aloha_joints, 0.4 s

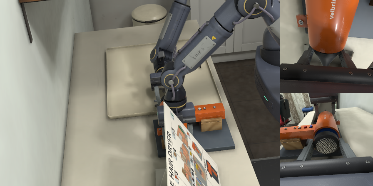R joints 13 67 9 87 61 60 33, 507 17 836, -1 98 -21, 100 1 0, 63. L joints -19 46 -26 94 -17 45 103, 506 236 836, 0 18 -98, -100 0 0, 63. Torso joints 485. Base. Camera 617 1322 1810, -1 -81 -58, -99 7 -9
[-0.340, 0.806, -0.451, 1.636, -0.303, 0.787, 1.803, 0.57, 0.219, 1.164, 0.149, 1.518, 1.071, 1.040, 0.569, 0.57, 0.485, 0.000, 0.000, 0.000]

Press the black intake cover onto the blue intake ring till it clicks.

[-0.340, 0.806, -0.451, 1.636, -0.303, 0.787, 1.803, 0.48, 0.218, 1.174, 0.148, 1.512, 1.071, 1.036, 0.566, 0.48, 0.485, 0.000, 0.000, 0.000]
